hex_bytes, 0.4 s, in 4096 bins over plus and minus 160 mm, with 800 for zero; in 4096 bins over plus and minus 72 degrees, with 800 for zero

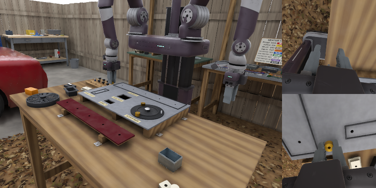R -162 319 1058, 0 100 1, -68 1 -74, 18. L 399 279 736, 0 100 0, -73 0 -69, 38. Base. Camera 413, 2 35 94, 100 -5 0

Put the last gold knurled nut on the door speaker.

CB189E7C97FF7F662EFFF8047FE802800800800977800800800
